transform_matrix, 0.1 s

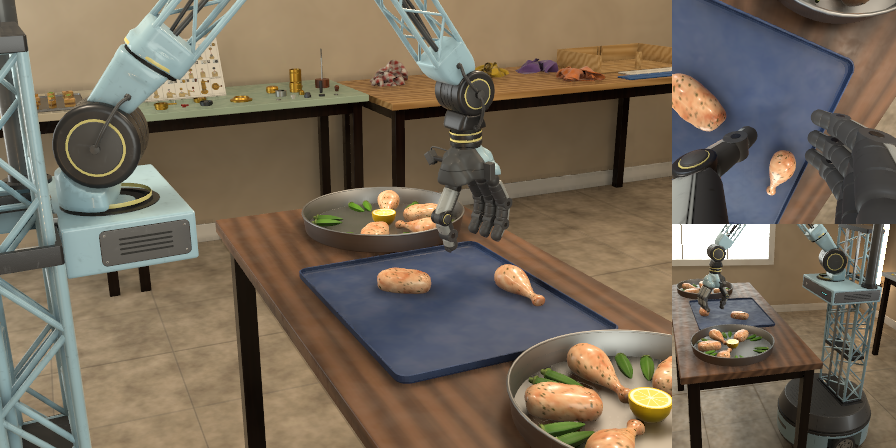R 712 -67 89, 7 2 -100, 97 24 8, 68, tips 0 -49 176, 30 44 178, 0 43 178, -30 43 178. Base. Camera -92 -1344 604, 36 88 -31, 92 -39 -3
matrix: -0.245 0.967 0.072 0.712 0.969 0.244 0.024 -0.067 0.006 0.075 -0.997 0.089; gripper: 0.068; thumb: 0.000 -0.049 0.176; index: 0.030 0.044 0.178; middle: 0.000 0.043 0.178; ring: -0.030 0.043 0.178
base: 0.000 0.000 0.000

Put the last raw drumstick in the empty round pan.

matrix: -0.143 0.988 0.062 0.729 0.990 0.142 0.014 -0.118 0.005 0.064 -0.998 0.086; gripper: 0.062; thumb: 0.000 -0.045 0.176; index: 0.030 0.042 0.178; ring: -0.030 0.042 0.178
